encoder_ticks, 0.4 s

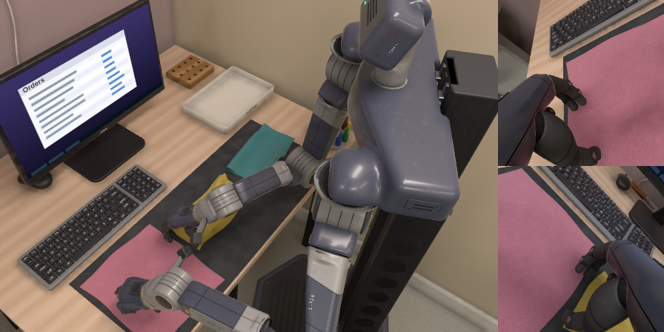R joints -52 26 0 77 -31 -83 62, 445 111 765, 0 5 -100, 98 -19 0, 53, tips 15 13 124, 23 81 125, 6 81 125, -10 40 66, -21 39 60. L joints 81 55 -100 94 51 -47 9, 489 302 768, -1 -5 -100, -98 19 0, 59, tips 15 -10 124, 24 -84 125, 6 -84 126, -10 -40 66, -21 -39 59. Torso joints 544. Base. Camera 187 761 1843, 9 -66 -74, -98 -18 4
1459,2346,2046,2922,1693,1103,2753,53,15,13,124,23,81,125,6,81,125,-10,40,66,-21,39,60,2966,2671,913,3116,2633,1512,2151,59,15,-10,124,24,-84,125,6,-84,126,-10,-40,66,-21,-39,59,544,0,0,2048

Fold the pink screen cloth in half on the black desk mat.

1429,2419,2052,2814,1645,1053,2895,65,15,6,124,23,88,125,6,88,125,-10,40,66,-21,39,60,2853,2723,961,2960,2856,1551,1901,69,15,-4,124,24,-89,125,6,-88,126,-10,-41,66,-21,-40,59,544,0,0,2048
